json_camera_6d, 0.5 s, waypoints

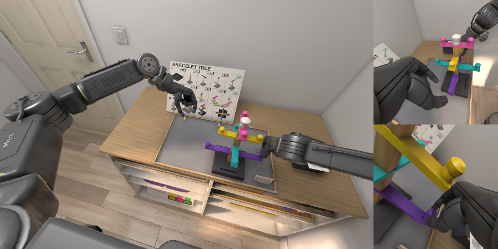R 302 112 605, 0 67 74, 27 -71 65, 8, tips 13 24 104, 13 51 106, 5 38 53, -8 36 47, -18 35 43. L 5 -45 549, 21 92 34, -91 31 -29, 18, tips 13 -18 105, 13 -61 105, 5 -37 62, -8 -34 55, -18 -33 50. Base. Camera 672, 0 -67 -74
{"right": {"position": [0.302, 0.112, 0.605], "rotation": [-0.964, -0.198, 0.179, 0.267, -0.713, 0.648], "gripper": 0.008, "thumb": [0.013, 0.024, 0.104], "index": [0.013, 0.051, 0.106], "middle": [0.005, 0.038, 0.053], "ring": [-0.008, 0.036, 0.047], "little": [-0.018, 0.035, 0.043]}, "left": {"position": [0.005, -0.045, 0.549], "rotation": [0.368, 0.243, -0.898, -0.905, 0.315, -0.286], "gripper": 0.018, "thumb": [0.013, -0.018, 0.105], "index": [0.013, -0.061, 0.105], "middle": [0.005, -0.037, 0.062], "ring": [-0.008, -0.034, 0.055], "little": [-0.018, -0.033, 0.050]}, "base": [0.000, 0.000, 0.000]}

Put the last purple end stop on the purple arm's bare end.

{"right": {"position": [0.301, 0.119, 0.613], "rotation": [-0.964, -0.206, 0.170, 0.267, -0.742, 0.615], "gripper": 0.000, "thumb": [0.013, 0.035, 0.101], "index": [0.014, 0.040, 0.102], "middle": [0.005, 0.038, 0.053], "ring": [-0.008, 0.035, 0.048], "little": [-0.018, 0.035, 0.043]}, "left": {"position": [0.005, -0.045, 0.549], "rotation": [0.368, 0.242, -0.898, -0.905, 0.315, -0.285], "gripper": 0.019, "thumb": [0.013, -0.018, 0.105], "index": [0.013, -0.061, 0.105], "middle": [0.005, -0.037, 0.062], "ring": [-0.008, -0.034, 0.055], "little": [-0.018, -0.033, 0.050]}, "base": [0.000, 0.000, 0.000]}
